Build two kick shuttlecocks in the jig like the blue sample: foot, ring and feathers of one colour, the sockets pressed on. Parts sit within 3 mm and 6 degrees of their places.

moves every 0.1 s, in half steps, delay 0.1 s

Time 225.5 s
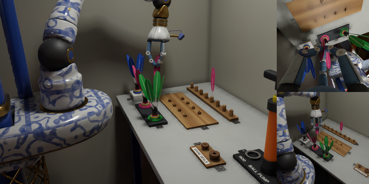C521 R512571528488597480449477417001t500491647i507505647m493505647e451476512

R463508486
R483512494500498500500
R494510498
hold
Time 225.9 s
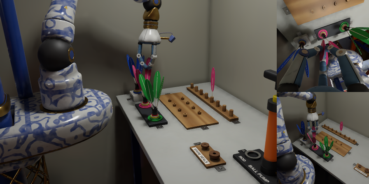C521 R504572525489597481451478416001t500491647i507505647m493505647e446472508

R498502499
hold
hold
hold
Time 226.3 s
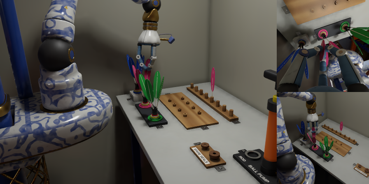C521 R504573525489597481451478416001t500491647i507505647m493505647e446472508

hold
R499502497
R497504497
R499504497
R499504497
R499504497
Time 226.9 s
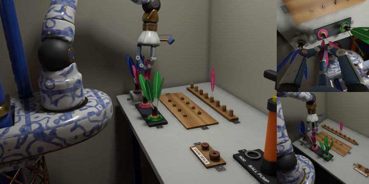C521 R504574524489597481451478416001t500491647i507505647m493505647e446472508

R498504499
R500508500
R500510500499500502500
R501510498497500501500
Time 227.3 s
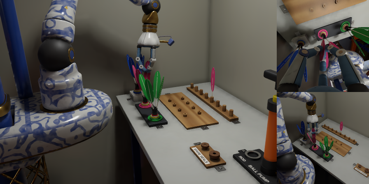C521 R503575524489597481451478416001t500491647i507505647m493505647e446472508

R501512498
R500512500497500501500
R500510500
R500506500
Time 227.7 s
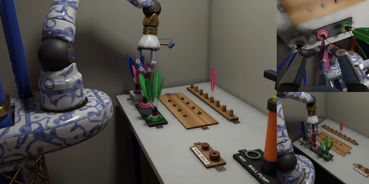C521 R503578524488597479451475416001t500491647i507505647m493505647e447474510

R498506499
hold
hold
hold
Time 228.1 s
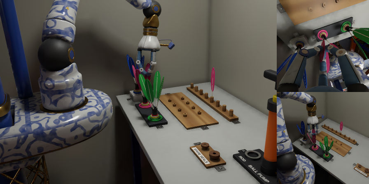C521 R503578524488597479451475416001t500491647i507505647m493505647e448474511

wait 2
Rt500503499i500499500m501498500
Rt500499500i499500500m501500500
Ri501500500m499501500
Rt500498500i502501500m498501500
Rt500498500i503501500m497501500
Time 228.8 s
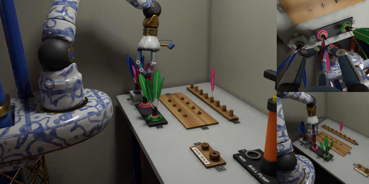C521 R503579524488597479451475416003t500490648i508505647m492505647e448474511

Rt500497500i503502500m497501500
Rt500492500i507504500m493504500
Rt500492499i508504500m492504500
hold
